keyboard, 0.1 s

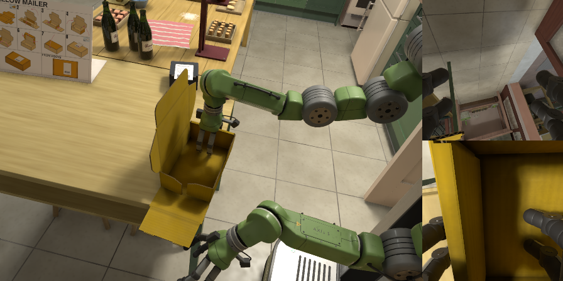R 58 739 744, 0 100 3, -31 3 -95, 64, tips 18 -40 147, 18 40 146, -18 43 146, -18 -40 147. L 13 782 324, -68 72 -14, -9 -27 -96, 90, tips 18 53 147, 18 -53 146, -18 -53 146, -18 53 147. Base. Camera 1538, 6 70 71, 100 -9 0

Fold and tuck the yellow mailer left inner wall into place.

R> z8 L> a1 r19 i1 e1
